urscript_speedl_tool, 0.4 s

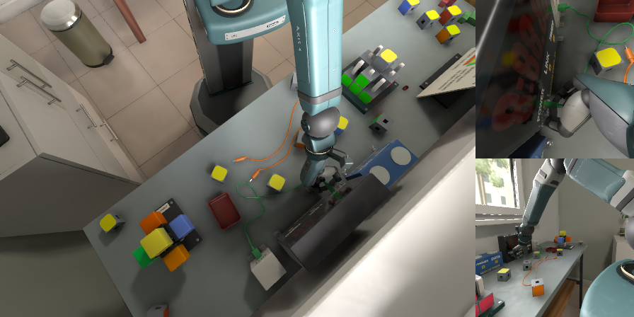R 250 609 79, 75 58 -30, -66 65 -39, 3, tips 17 34 106, 19 58 108, 7 45 63. Camera 639, -2 97 26, 100 2 0

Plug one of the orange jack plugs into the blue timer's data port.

speedl(in_tool([0.003, -0.001, -0.026, -0.01, 0.02, 0.01]), a=5)
rq_move(215)
set_thumb([0.001, -0.014, 0.001])
set_index([-0.003, 0.022, -0.001])
set_middle([0.000, -0.006, 0.020])
